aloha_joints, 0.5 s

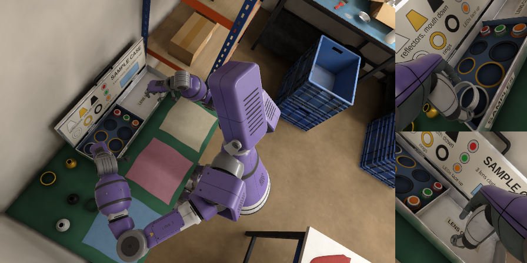R joints 53 24 -17 126 28 -105 21, 485 -151 142, 0 0 -100, 98 20 0, 22, tips 15 21 124, 15 73 125, 6 44 74, -10 40 66. L joints 87 60 -72 106 -114 52 -166, 531 199 83, 0 0 -100, -84 54 0, 36, tips 15 -11 124, 15 -80 125, 6 -45 62, -10 -42 56. Torso joints 441. Base. Camera 253 411 1175, -3 -45 -89, -87 -42 25
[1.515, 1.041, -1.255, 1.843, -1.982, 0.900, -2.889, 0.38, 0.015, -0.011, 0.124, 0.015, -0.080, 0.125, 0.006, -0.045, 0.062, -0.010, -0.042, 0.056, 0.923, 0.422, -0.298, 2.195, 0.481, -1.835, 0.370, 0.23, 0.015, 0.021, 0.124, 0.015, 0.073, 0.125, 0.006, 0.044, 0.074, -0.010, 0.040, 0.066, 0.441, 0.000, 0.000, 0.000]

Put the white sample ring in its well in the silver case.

[1.491, 1.028, -1.264, 1.823, -1.999, 0.871, -2.898, 0.22, 0.015, -0.022, 0.123, 0.017, -0.069, 0.124, 0.006, -0.045, 0.062, -0.010, -0.043, 0.056, 0.922, 0.422, -0.297, 2.195, 0.481, -1.835, 0.370, 0.23, 0.015, 0.022, 0.124, 0.015, 0.072, 0.125, 0.006, 0.044, 0.074, -0.010, 0.040, 0.066, 0.441, 0.000, 0.000, 0.000]
